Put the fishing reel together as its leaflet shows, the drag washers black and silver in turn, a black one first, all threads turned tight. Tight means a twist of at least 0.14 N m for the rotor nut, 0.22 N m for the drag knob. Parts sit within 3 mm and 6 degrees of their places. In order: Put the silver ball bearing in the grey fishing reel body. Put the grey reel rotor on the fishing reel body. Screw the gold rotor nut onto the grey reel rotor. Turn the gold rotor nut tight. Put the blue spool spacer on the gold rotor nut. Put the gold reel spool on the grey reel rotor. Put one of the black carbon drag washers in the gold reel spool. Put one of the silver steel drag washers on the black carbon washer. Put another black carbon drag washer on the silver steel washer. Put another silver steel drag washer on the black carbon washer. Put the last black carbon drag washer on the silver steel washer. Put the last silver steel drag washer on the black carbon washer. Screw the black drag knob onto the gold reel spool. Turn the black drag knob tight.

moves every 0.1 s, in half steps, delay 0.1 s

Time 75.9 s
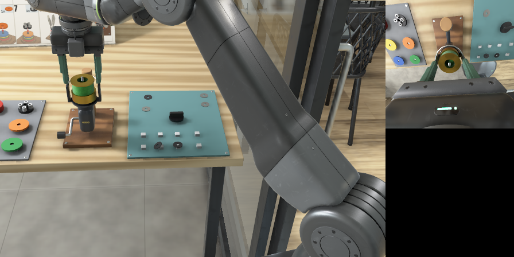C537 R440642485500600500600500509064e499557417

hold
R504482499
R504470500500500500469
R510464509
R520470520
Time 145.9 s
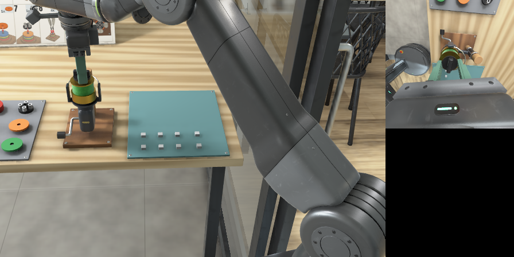C537 R440639485500600500485500599038e499557417

R502498499500610500500
R502498499500612500500
R502498499500612500500
R502498499502612499500
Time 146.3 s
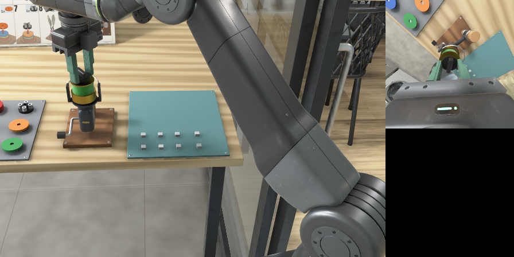C537 R440639484500600500554500584038e499556417

R503498501502612499500
R503498501500612500500
R503498501500612500500
R503498501502612499500
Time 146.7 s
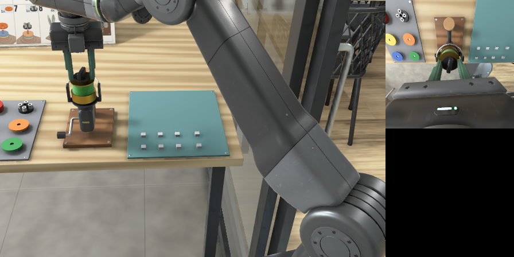C537 R440639484500600499600500506038e499557417

R503498501502612499500
R503498501500612500500
R503498501500612500500
R504498500502612499500
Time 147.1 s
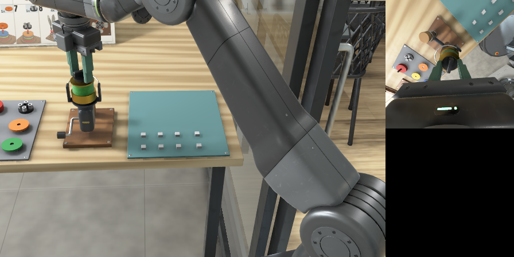C537 R440639484500600499572500430038e499557417

R504498500502612499500
R504498500502610499500
R504498500502608499500
R504498499502594499500
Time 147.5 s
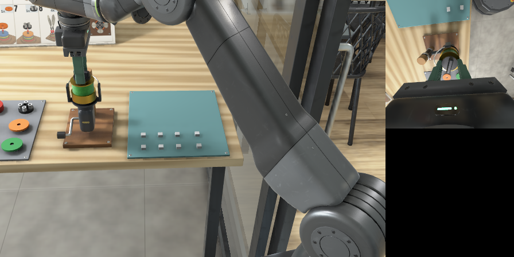C537 R440639485500600499498499400037e499557417

R504498499503574501510
R504498499500542500500
R504498499500516500500
hold
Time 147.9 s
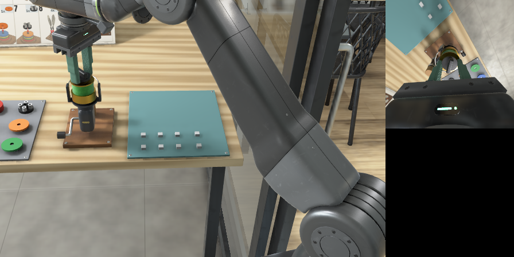C537 R440639485500600500455500411037e499556417

hold
hold
R502498499
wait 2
R504498499500470500500
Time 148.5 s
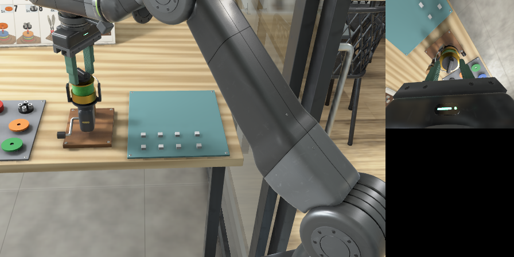C537 R440639485500600500454500411047e499556417

R504498499500440500500
R502498499500414500500
R502498499500398500500
R501498497500390500500
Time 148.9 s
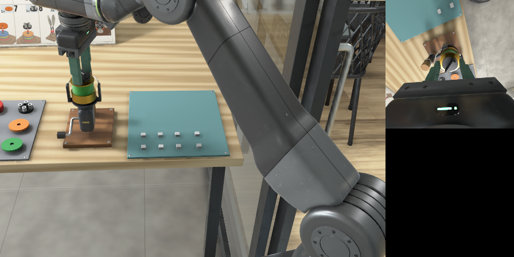C537 R440639485500600500491500400047e499557417

R503496497500388500500
R504496499500388500500
R504498499500388500500
R502500499500390500500
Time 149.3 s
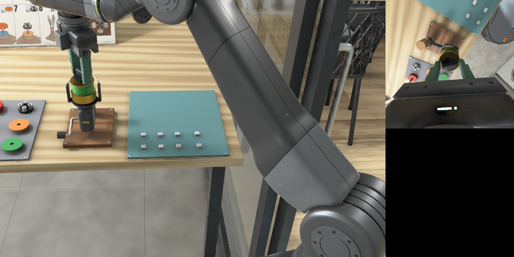C537 R440639485500600500567500426047e499556417

R502498499500390500500
R502498499500388500500
R504498499500388500500
R504498499500388500500
